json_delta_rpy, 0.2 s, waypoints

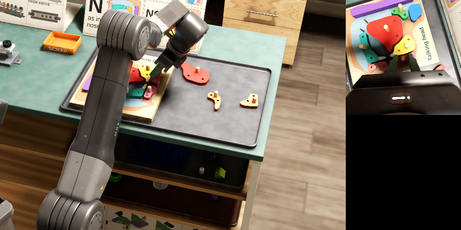R 663 230 56, -10 50 -86, 98 21 0, 30. Base. Camera -416 -621 1168, 59 43 -69, 60 -80 2

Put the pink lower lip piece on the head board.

{"arm": {"position": {"x": -0.6, "y": -0.4, "z": 0.5}, "rotation": {"roll": 0.1, "pitch": -0.3, "yaw": 0.0}}, "base": {"forward": -0.1, "left": 0.0, "turn_left": 0.0}}
